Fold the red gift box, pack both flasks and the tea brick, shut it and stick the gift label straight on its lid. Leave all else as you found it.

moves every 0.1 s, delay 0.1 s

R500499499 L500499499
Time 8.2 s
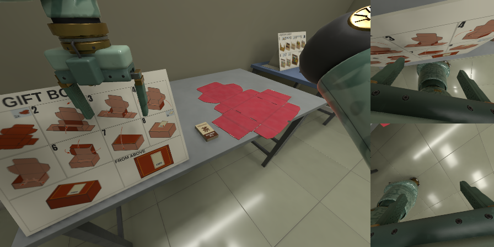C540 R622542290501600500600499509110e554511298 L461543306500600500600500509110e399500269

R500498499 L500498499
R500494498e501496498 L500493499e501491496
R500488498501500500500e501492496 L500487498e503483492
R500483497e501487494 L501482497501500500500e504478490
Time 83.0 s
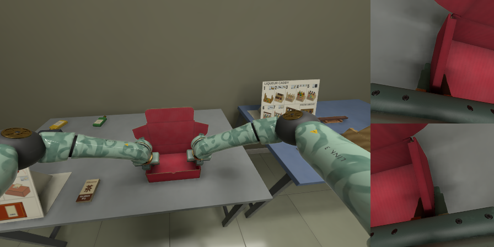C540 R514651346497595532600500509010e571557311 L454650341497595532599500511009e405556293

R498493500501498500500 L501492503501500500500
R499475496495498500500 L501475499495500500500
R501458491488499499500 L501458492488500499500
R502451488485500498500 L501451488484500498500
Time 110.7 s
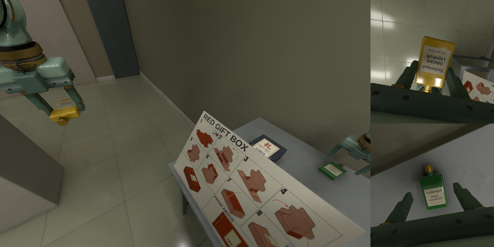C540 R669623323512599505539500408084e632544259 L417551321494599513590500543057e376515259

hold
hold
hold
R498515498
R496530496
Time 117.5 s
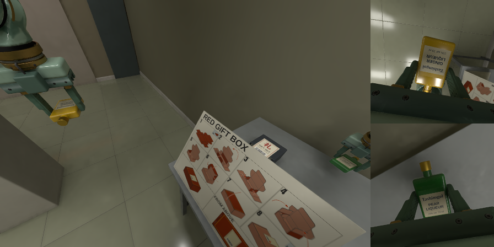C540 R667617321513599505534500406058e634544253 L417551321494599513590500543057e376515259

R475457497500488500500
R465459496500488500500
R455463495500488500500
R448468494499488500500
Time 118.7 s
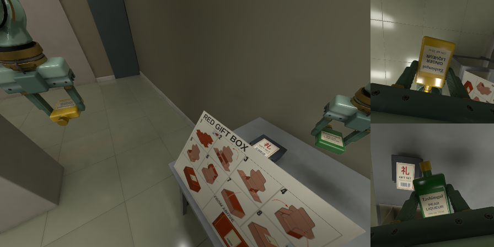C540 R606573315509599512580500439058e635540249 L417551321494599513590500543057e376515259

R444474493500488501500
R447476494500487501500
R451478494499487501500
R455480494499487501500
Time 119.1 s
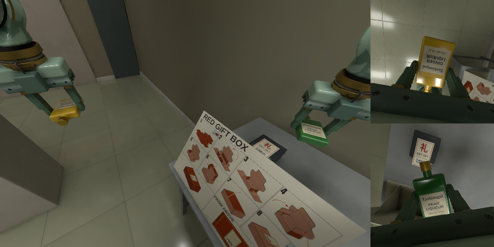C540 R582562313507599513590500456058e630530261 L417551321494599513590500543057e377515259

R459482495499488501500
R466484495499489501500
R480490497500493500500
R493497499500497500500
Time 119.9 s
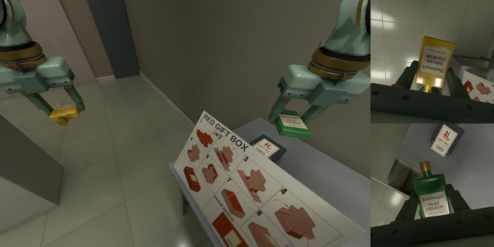C540 R563553311504599513597500475058e622520271 L417551321494599513590500543057e376515259

R500485498e500479492 L500485498e503480494
R500477497501500500500e499473491 L500477497501500500500e504473493
R500474498e498471492 L501473498e505471494
R500475500e498471493 L500474500e506471495
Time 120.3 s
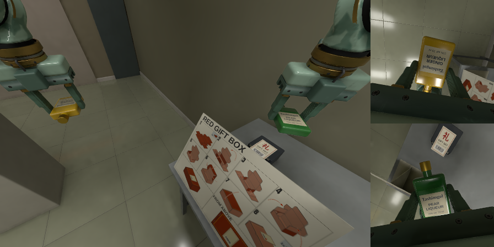C540 R563552312504599514597500475058e622517271 L417550322494599513590500543057e377512259

R500478500e498473494 L500478500e505474496
R500481500e498476495 L500482500e504477497
R500487501e499480496 L500488500e503481498
R500496501e500489498 L500496500e501490498
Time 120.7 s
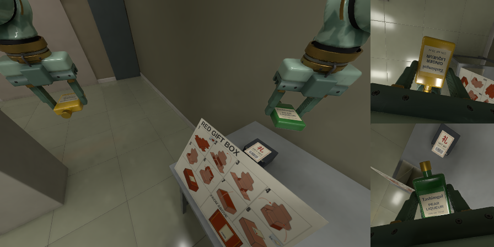C540 R562552316504599514597500475058e620515272 L417549326494599513590500543057e379510261

L500500501500500500500
hold
hold
hold
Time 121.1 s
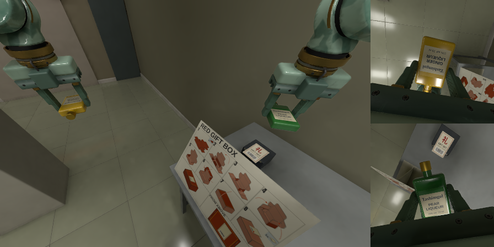C540 R562554318504599514597500475058e620515272 L417552328494599513590500543057e380510262

B499499498
B492497488
B480493473
R502498496500500501500 B468488457
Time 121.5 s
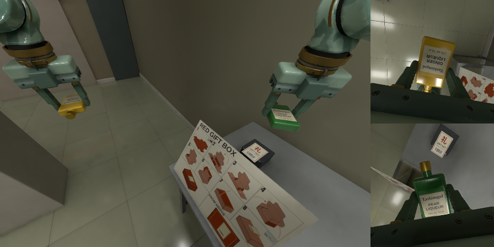C540 R562554318504599513597499475058e621515272 L417552328494599513590500543057e380510261

B459485445
B454484438
B452483435
B452483436
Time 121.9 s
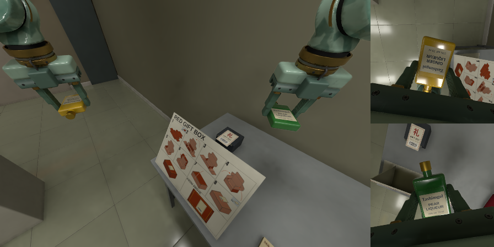C540 R562554318503599513597501475058e619515273 L417551328494599513590500543057e379510262

B457485442
B466488453
B476491467
B488495484
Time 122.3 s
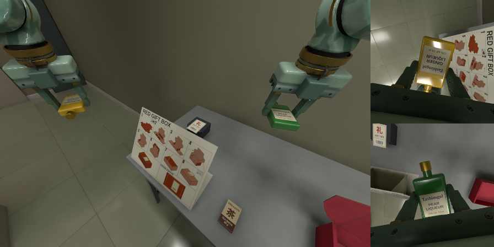C540 R562554318503599514597501475058e621515270 L417551328494599513590500543057e380510263

B495497492
B493493486
B485485473
B478479462
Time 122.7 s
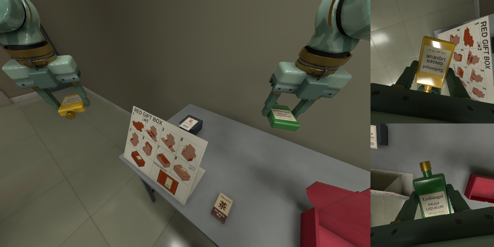C540 R562554318504599513597500475058e621515272 L417552328495599513590500543057e381510261

B472474453
B468471446
B466471443
B467471444
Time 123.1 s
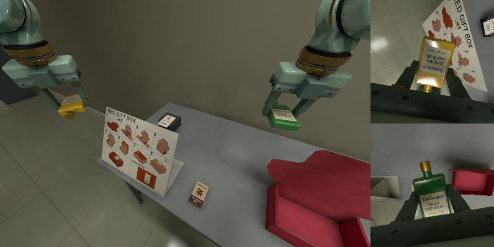C540 R562554318503599513597500475058e620515272 L417551328494599513590500543057e380510262

B469472447
B473476454
B479481464
B485486475
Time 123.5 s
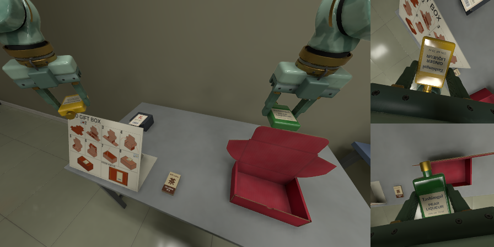C540 R562554318503599514597501475058e619515273 L417551328494599513590500543057e379510262

B493493488
B497496493
B496491487
B492482474
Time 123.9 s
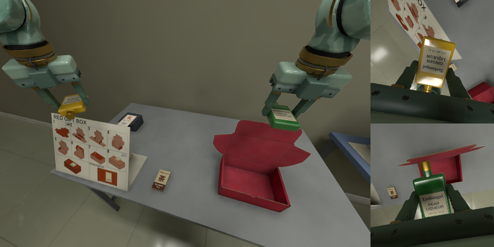C540 R562554318503599514597500475058e620515273 L417551328494599513590500543057e380510262

B487474463
B483468454
B481463447
B480461444
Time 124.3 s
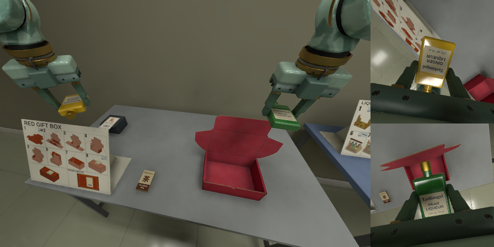C540 R562554318503599513597500475058e620515272 L417551328494599513590500543057e379510262

B480461444
B481464447
B483467452
B486472460
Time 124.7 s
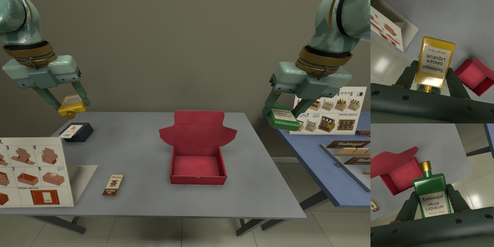C540 R562554318503599513597501475058e619515272 L417551328494599513590500543057e379510262

B490479470
B494488482
hold
hold
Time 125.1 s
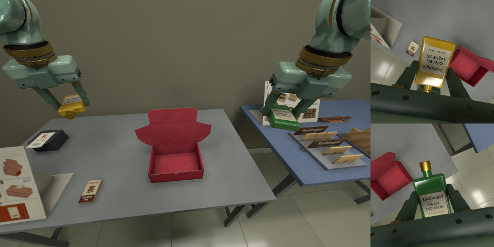C540 R562554318503599514597501475058e619515273 L417551328493599513590500543057e379510262

hold
hold
hold
hold
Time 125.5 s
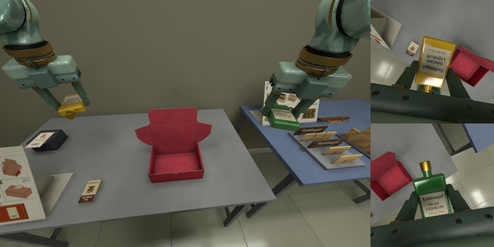C540 R562554318503599513597500475058e620515272 L417551328494599513590500543057e380510262

hold
hold
hold
hold
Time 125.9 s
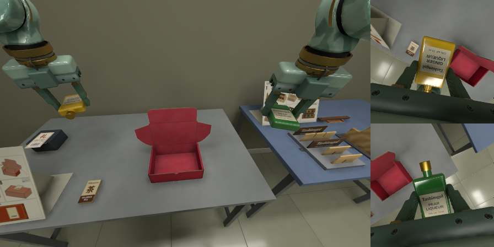C540 R562554318503599513597500475058e620515273 L417551328494599513590500543057e380510262

R490510503500498500500
R478523507500495500500
R471530509500494500500
R467534511500494500500
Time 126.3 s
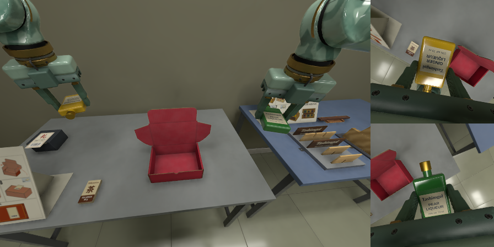C540 R558559319503599513598500478058e618516277 L417551328494599513590500543057e379510262

R465538512501494501500
R462540512501494501500
R460542513500494501500
R458544514500494501500
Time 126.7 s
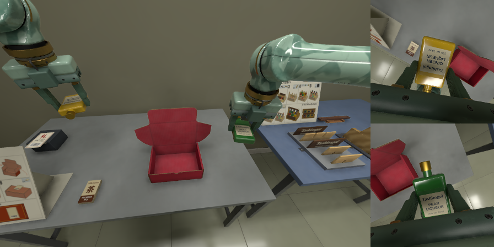C540 R542576325502599514599500487058e608520290 L417551328494599513590500543057e380510262

R457545514501494501500
R458545513501494501500
R459544512501494501500
R461542512501494500500
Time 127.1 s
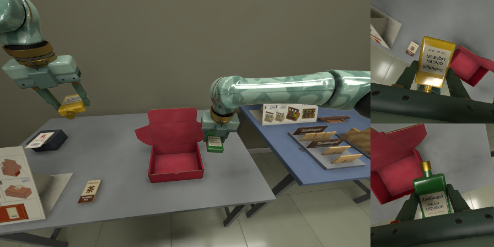C540 R526593330501599513600500495058e592530303 L417551328494599513590500543057e380510262

R463539512500495500500
R466536511500495501500
R471531509501494501500
R476525508501494501500
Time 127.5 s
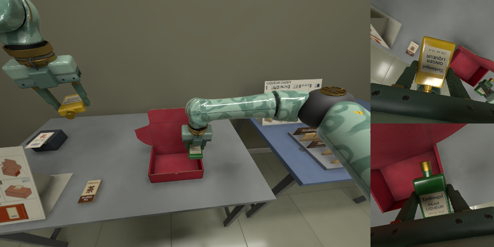C540 R508614336500599513600500504058e576543310 L417551328494599513590500543057e380510262

R486514504
R496504501
hold
hold
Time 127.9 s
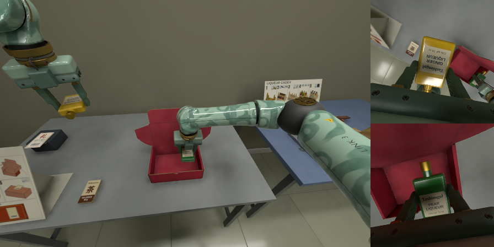C540 R501621339498599514600500510058e569548311 L417551328494599513590500543057e380510262

hold
hold
R501512500
R501526501
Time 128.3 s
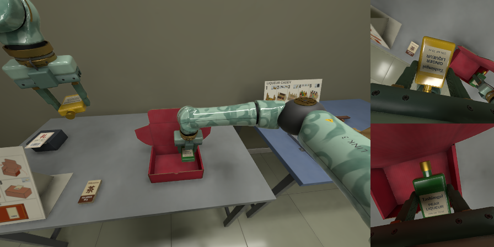C540 R501621339498599514600500510058e569548311 L417551328494599513590500543057e380510262

R501531501
R501530500
R500530500
R501529500
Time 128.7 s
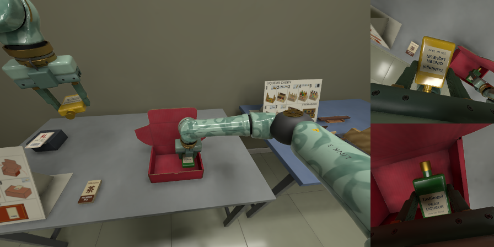C540 R502634339498599514600500510058e568557310 L417551328494599513590500543057e380510262

R505529500
R508528500
R506520500
R502511500
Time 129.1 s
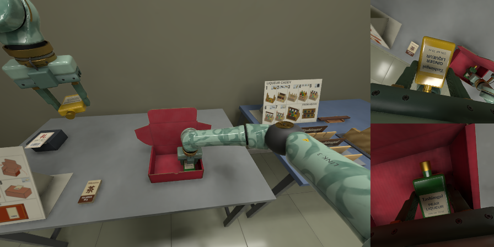C540 R504649339498599514600500510058e567565308 L417551328494599513590500543057e380510262

R500504499
R500501499500500500510
R500499499500500500507
hold
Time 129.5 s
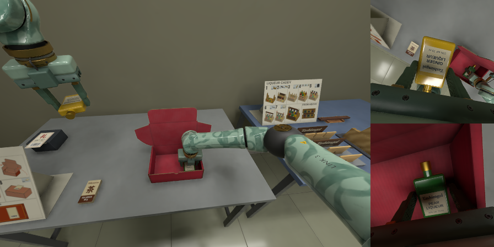C540 R504651340498599514600500510067e567567307 L417551328494599513590500543057e380510262

hold
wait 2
R500487500 L511510494500502500500
R500474500 L521523489500505500500
R497467499 L528530486500506500500
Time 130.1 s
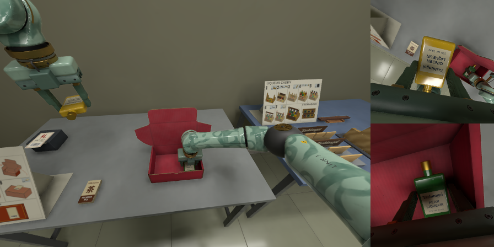C540 R504648340498599514600500510065e567566308 L419553327494599513591500542057e380511262

R494465498 L532533484500506499500
R495464499 L535537483500506499500
R498463499 L537541484500505500500
R504462495498500499500 L540545489500505500500
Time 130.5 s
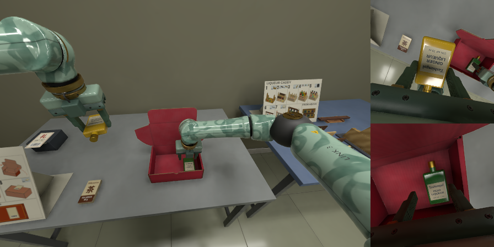C540 R502635339498599514600500510065e568557310 L430566322495599513594500534057e380515266

R511461491496500499500 L541547496500506499500
R520459486495500500500 L541547505500506499500
R528458480495499500500 L540547513500506500500
R534459476495500499500 L538545520501506500500
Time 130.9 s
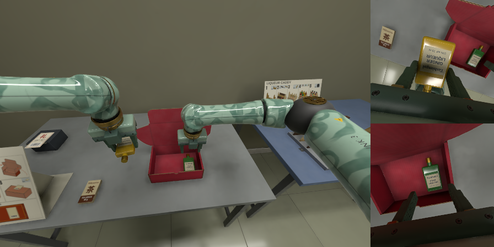C540 R507616336499600510600500510065e575546310 L450590319496599513597500526057e389522279

R535462474495500499500 L534541525501505499500
R532467476495500499500 L530538526501505499500
R526474480495500499500 L528535525501506500500
R515485488496500499500 L524530522501506500500
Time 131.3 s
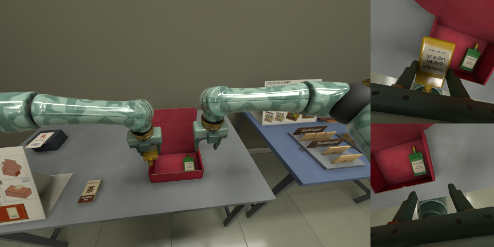C540 R521599325499600504600501510065e590534304 L465609329498599513598500517057e403535292

L519524519501505500500
L510513512
L503504504501501500500
hold
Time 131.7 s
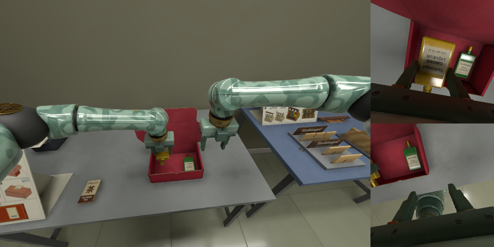C540 R525595322500600500600500510065e594532302 L473620337498599514599500510057e413544296

hold
hold
hold
L499498500
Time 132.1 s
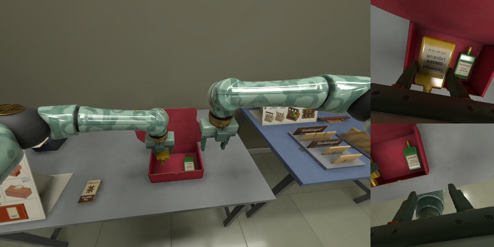C540 R525596322500600500600500510065e593532302 L473620337498599514599500510057e413544296

L499498500
hold
L500499500
hold
hold
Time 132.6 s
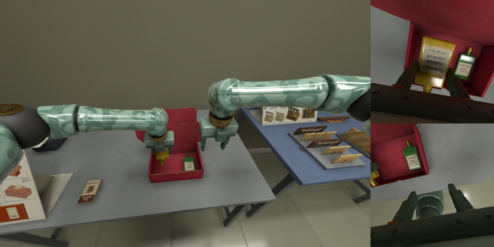C540 R525596323500600500600500510065e593532302 L473620337498599514599500510057e413544296

L500512501
L500526502
L501531501
L500530500
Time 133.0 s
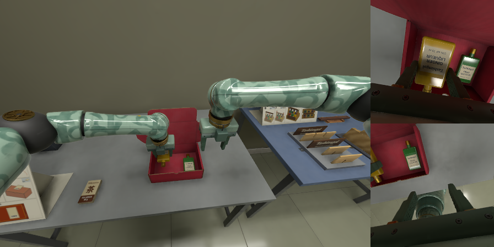C540 R525596323500600500600500510065e594532302 L473627338498599514599500510057e414548296

L500529500
L500529499
L496530499
L492528499
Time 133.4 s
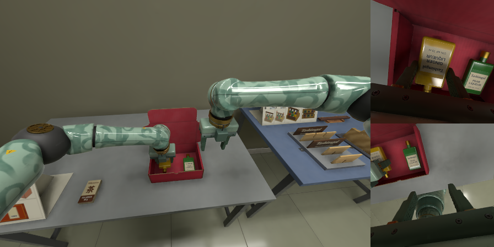C540 R525596323500600500600500510065e593532302 L473641338498599514599500510057e417557296

L494520498
L497511499
L500504499
L500500500500500500510
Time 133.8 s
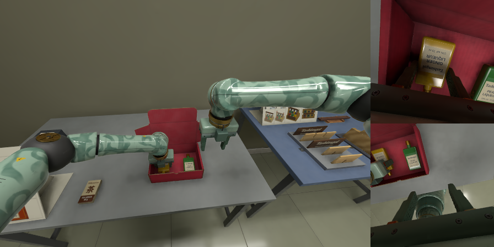C540 R525596323500600500600500510065e594532302 L471649338498599514599500510057e417563295

L500499500500500500507
hold
L500500499
hold
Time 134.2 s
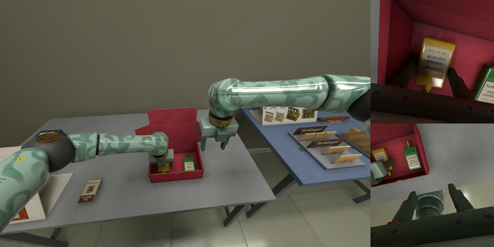C540 R525596323500600500600500510065e594532302 L471649338498599514599500510067e417563295

hold
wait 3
L500487500
L501474500
L504466500
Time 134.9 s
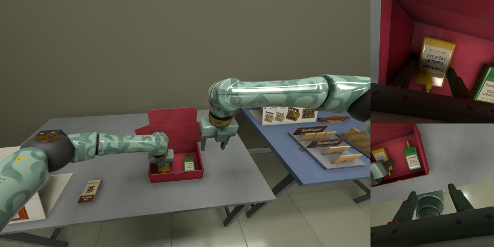C540 R525596323500600500600500510065e593532302 L471649338498599514599500510064e416562295

L507465500
L506464501
L501464500499502500507
L491467496498511500500
